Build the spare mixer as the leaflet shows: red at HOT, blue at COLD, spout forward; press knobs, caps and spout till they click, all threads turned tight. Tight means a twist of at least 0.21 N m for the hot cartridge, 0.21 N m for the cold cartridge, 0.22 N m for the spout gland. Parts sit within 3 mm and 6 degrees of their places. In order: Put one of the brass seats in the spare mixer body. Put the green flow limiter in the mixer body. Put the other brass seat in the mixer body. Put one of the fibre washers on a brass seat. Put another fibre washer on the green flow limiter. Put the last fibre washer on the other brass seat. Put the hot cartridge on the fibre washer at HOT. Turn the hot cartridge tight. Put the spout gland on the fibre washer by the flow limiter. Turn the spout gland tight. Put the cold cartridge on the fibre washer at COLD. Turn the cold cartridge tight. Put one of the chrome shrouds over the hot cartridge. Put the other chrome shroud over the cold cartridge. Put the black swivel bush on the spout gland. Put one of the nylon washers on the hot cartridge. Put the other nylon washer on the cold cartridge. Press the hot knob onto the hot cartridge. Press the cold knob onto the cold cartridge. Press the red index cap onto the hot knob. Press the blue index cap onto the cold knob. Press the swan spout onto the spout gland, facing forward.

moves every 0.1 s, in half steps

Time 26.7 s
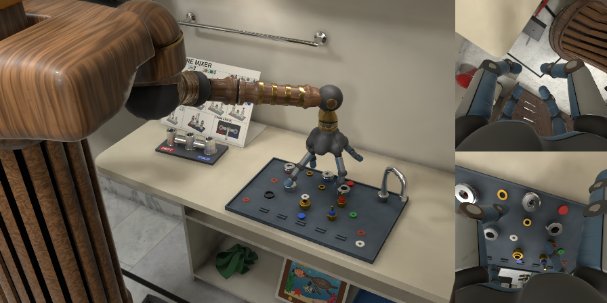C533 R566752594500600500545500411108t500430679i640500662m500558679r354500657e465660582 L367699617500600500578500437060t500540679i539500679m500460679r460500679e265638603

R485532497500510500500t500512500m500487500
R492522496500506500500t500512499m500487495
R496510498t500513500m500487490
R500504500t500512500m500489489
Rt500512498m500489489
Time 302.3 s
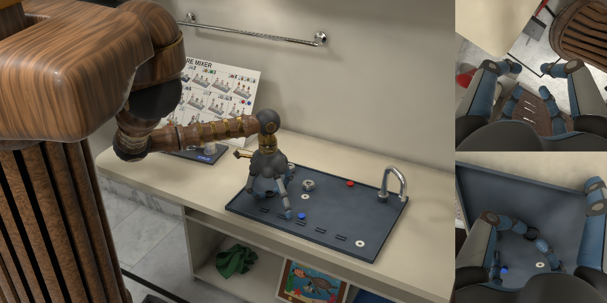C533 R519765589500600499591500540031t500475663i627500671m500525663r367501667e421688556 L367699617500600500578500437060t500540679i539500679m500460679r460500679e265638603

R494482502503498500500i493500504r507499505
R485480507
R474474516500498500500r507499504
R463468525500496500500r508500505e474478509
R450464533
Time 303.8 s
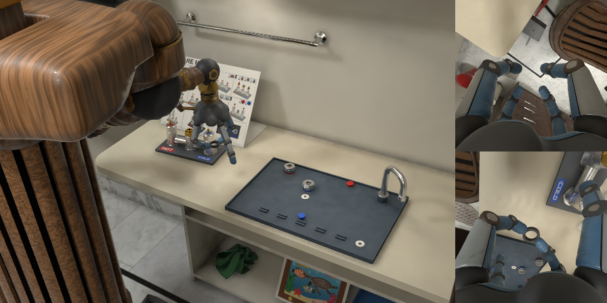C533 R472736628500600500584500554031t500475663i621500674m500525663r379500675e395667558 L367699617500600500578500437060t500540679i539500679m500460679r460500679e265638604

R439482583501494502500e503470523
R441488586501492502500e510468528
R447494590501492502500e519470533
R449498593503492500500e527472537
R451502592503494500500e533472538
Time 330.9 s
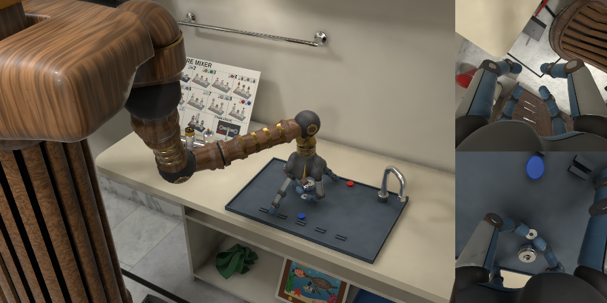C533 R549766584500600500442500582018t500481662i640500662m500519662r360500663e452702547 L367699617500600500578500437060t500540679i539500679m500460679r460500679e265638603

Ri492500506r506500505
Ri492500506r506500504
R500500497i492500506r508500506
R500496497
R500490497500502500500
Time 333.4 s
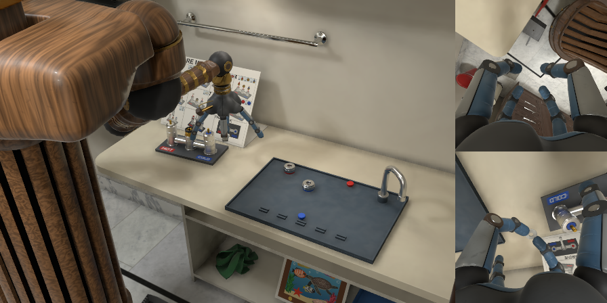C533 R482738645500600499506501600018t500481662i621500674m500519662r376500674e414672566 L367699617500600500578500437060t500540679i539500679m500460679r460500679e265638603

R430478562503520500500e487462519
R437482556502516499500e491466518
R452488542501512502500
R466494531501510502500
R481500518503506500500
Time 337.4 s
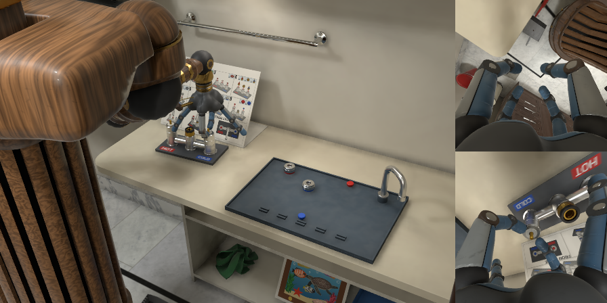C533 R467742659500600500521500598034t500473663i635500666m500527663r363500665e413666569 L367699617500600500578500437060t500540679i539500679m500460679r460500679e265638604

Ri510500493r495500495
Ri506500495r491500492
Rr489500491
Ri502500498
Rr496500496
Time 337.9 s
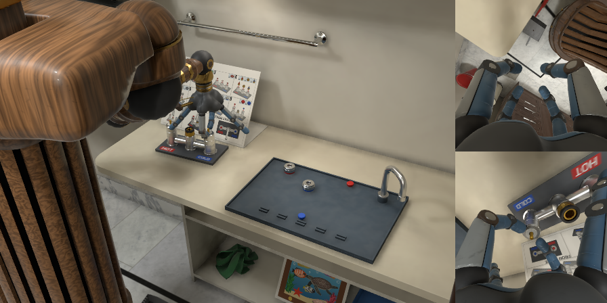C533 R467742659500600500521500598035t500473663i643500660m500527663r355500658e413666569 L367699617500600500578500437060t500540679i539500679m500460679r460500679e265638604

hold
R502490499
R502474499
R500468497e496482508
R499474496
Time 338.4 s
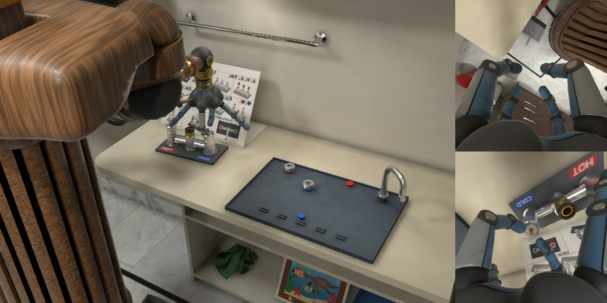C533 R467738659500600500521500598035t500473663i644500659m500528663r354500657e412665570 L367699617500600500578500437060t500540679i539500679m500460679r460500679e265638604

R500484497
R503492497
R503496497
R500496497
hold
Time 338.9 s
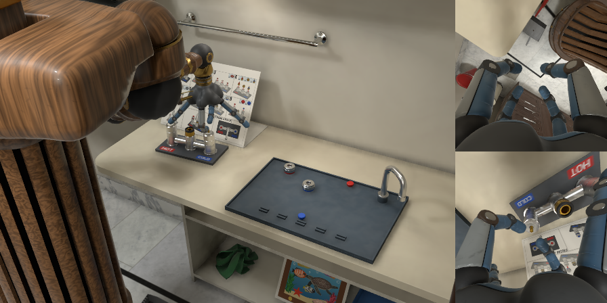C533 R467736659500600500521500598035t500473663i644500659m500528663r354500657e411664570 L367699617500600500578500437060t500540679i539500679m500460679r460500679e265638604

R500498497
hold
Rt500496503i501500499m500504502r502500502
Rt500479513i493500505m500521512r510500508
Rt500457518i480500513m500544518r522500515
Rt500435513i477500514m500569513r530500518
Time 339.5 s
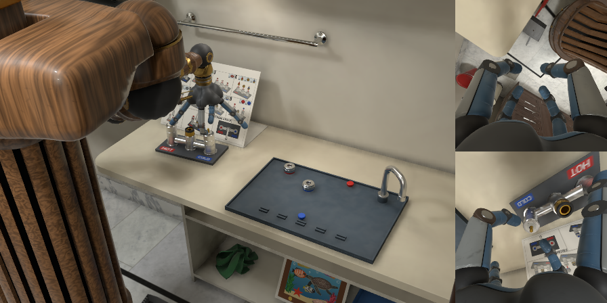C533 R467736659500600500521500598079t500450676i635500667m501549676r364500666e411664570 L367699617500600500578500437060t500540679i539500679m500460679r460500679e265638603

Rt500443503i475500512m499555504r526500513
Rt500463497m499538496
hold
Rm500508498r502500501
hold
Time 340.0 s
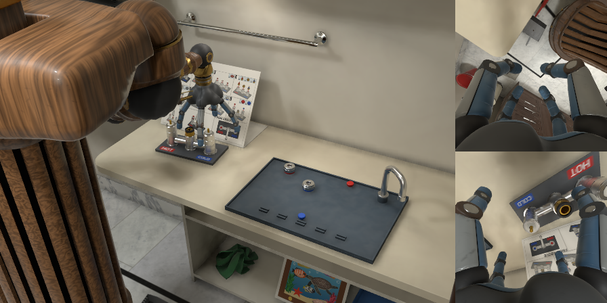C533 R467736659500600500521500598195t500391679i610500679m500609679r390500678e411664570 L367699617500600500578500437060t500540679i539500679m500460679r460500679e265638603

hold
R509486492500496500500t500511500i494500500m500493500r507500500
R521478488500494500500t500512500i488500500m500488500r512500500
R544486475500492500500t500510500i489500500m500488500r512500500
R566500464500490500500t500506500i489500500m500489500r511500500e521512504
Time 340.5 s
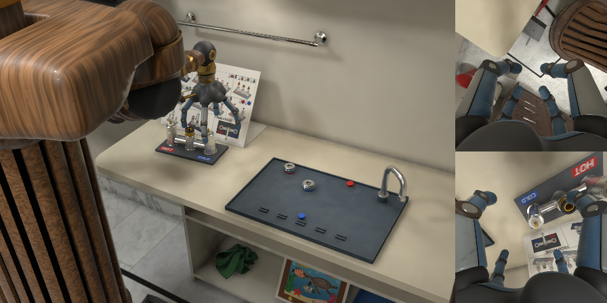C533 R472733656500600500517500599177t500402679i599500679m500598679r402500679e412664570 L367699617500600500578500437060t500540679i539500679m500460679r460500679e265638603

R581508457500488500500t500505500i489500500m500488500r511500500e531518503
R589512454500486500500t500504500i489500500m500488500r511500500e539522504
R592516451500486500500t500506500i489500500m500488500r511500500e544524503
R592518451500486500500t500507500i489500500m500488500r512500500e547524503
R592516451500486500500t500508500i489500500m500488500r512500500e549522504
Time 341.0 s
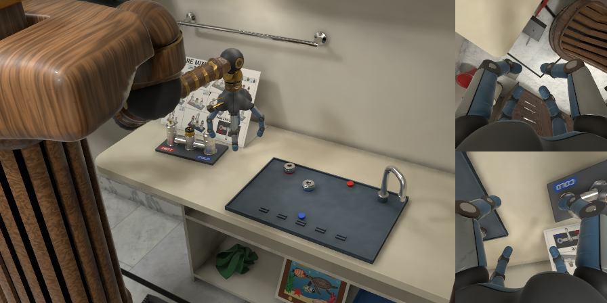C533 R496737644500600500503500600149t500411680i582500679m500580679r419500679e422670570 L367699617500600500578500437060t500540679i539500679m500460679r460500679e265638603

R592518451500486500500t500508500i489500500m500488500r512500500e551522502
R590518453500486500500t500509500i489500500m500488500r512500500e554520503
R590520453499486498500t500509500i489500500m500488500r512500500e555520501
R590518453499486498500t500509500i488500500m500488500r512500500e557518500
R589520451500486500500t500509500i488500500m500488500r512500500e558516499
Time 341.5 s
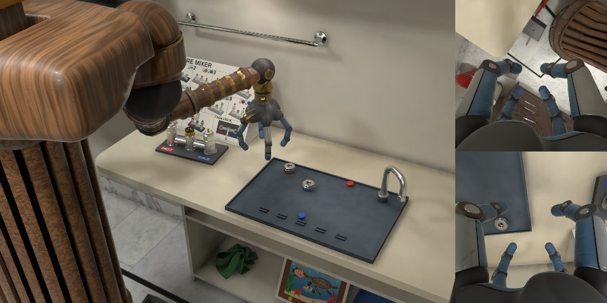C533 R521743632500600499489501599117t500425680i565500679m500562679r437500679e436676571 L367699617500600500578500437060t500540679i539500679m500460679r460500679e265638603

R583520456502486499500t500510500i488500500m500488500r512500500e556514499
R574518461502488499500t500511500i487500500m500488500r512500500
R557514469502492499500t500512500i487500500m500488500r513500500
R541512477502494499500t500513500i487500500m500488500r513500500
R523512487500496500500t500513500i488500500m500495500r507500500
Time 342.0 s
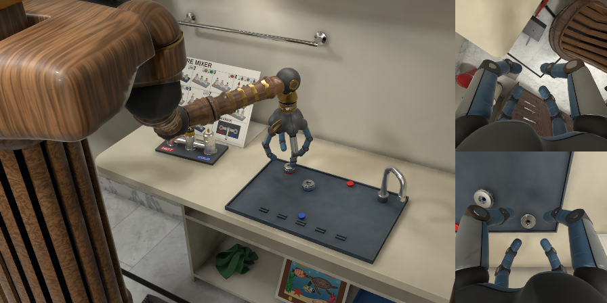C533 R539748623500600500479500598081t500443680i546500679m500544679r456500679e449680570 L367699617500600500578500437060t500540679i539500679m500460679r460500679e265638603

R509512492500498500500t500514500i494500500m500494500r506500500
R502508496t500514500i495500500
Rt500504498i493500498m500493498r507500498
Rt500509496i485500494m500485494r515500494
Rt500503500i500500499m501500500r499500500
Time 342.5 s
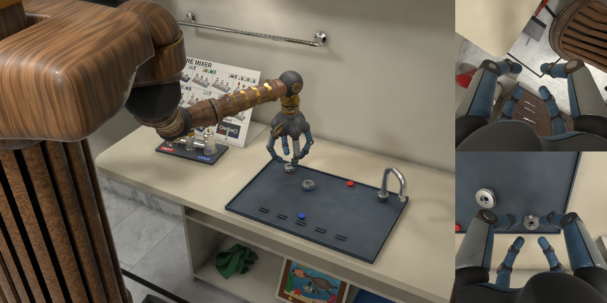C533 R540749622500600500478500598054t500460678i533500677m500533677r467500677e450681569 L367699617500600500578500437060t500540679i539500679m500460679r460500679e265638603

Ri505500502m500504502r495500502
hold
R500502497m500503501
R500510497i501500500
R500518497
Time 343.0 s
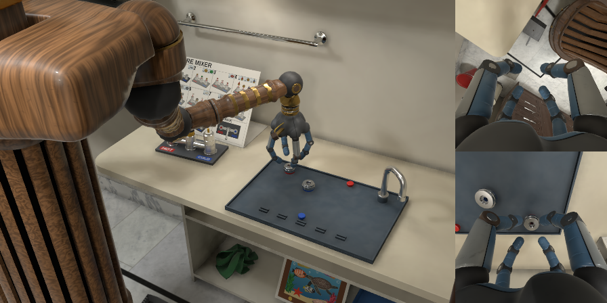C533 R540751622500600500478500598056t500462679i537500679m500537679r462500679e450681569 L367699617500600500578500437060t500540679i539500679m500460679r460500679e265638603

R500526497
R499530498e503504497
R499528498e503502497
R499524498e505504496
R502518496e506504498
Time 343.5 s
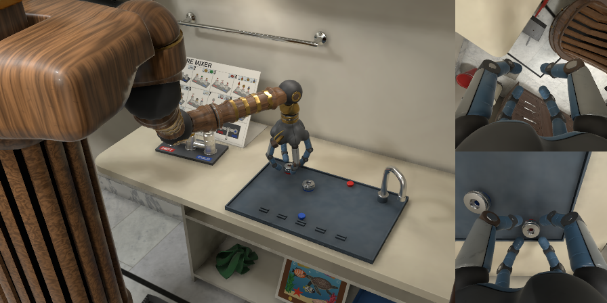C533 R539758622500600500478500598056t500462679i538500679m500537679r462500679e451683568 L367699617500600500578500437060t500540679i539500679m500460679r460500679e265638603

R500512497
hold
R500502497
hold
hold
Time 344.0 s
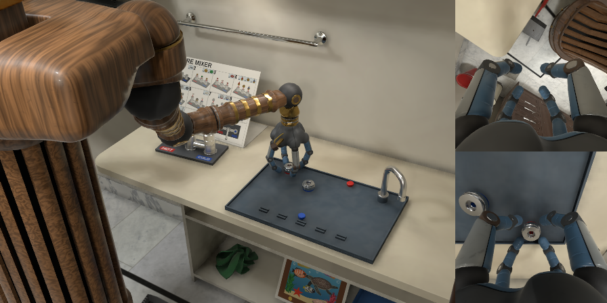C533 R539760622500600500478500598056t500462679i538500679m500537679r462500679e451683567 L367699617500600500578500437060t500540679i539500679m500460679r460500679e265638603

hold
Rt500506500i495500500m500495500r505500500
hold
Rt500506500i495500500m500495500r505500500
Rt500506500i495500500m500495500r505500500
Rt500506500i495500500m500495500r505500500
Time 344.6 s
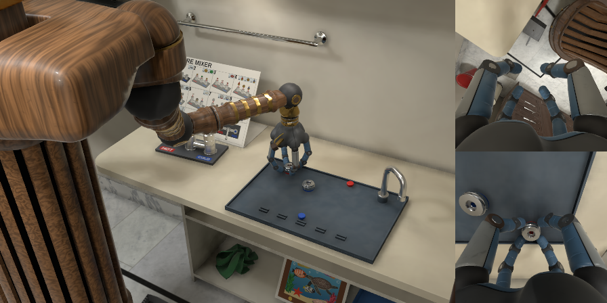C533 R539760622500600500478500598041t500471679i531500679m500531679r469500679e451683567 L367699617500600500578500437060t500540679i539500679m500460679r460500679e265638603

Rt500506500i495500500m500495500r505500500
Rt500506500i495500500m500495500r505500500
R502498499t500500499i495500500m500499500r506500500
Rt500506497i494500497m500493497r507500497
Rt500516492i480500489m500479489r520500489
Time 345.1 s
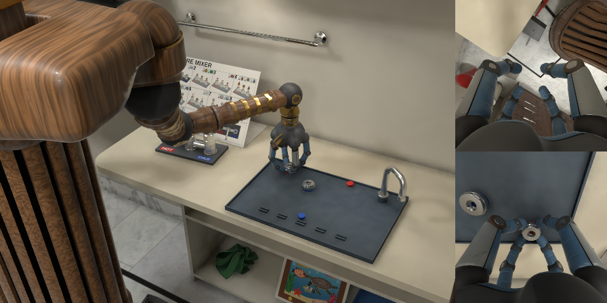C533 R539760622500600500478500598035t500474679i527500679m500528679r473500680e451683567 L367699617500600500578500437060t500540679i539500679m500460679r460500679e265638603

Rt500525486i469500480m500468480r531500480
Rt500526485i466500478m500464477r534499477
Rt500525485r534499478
Rm499465478r533499479
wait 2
R500492497
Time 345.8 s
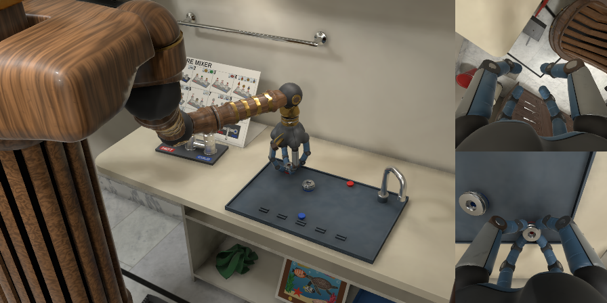C533 R539760622500600500478500598032t500476679i526500678m501527678r474501678e451683567 L367699617500600500578500437060t500540679i539500679m500460679r460500679e265638603

R499484498
R493480503
R485480510500502500500
R474474519500504500500
R463468527500504500500
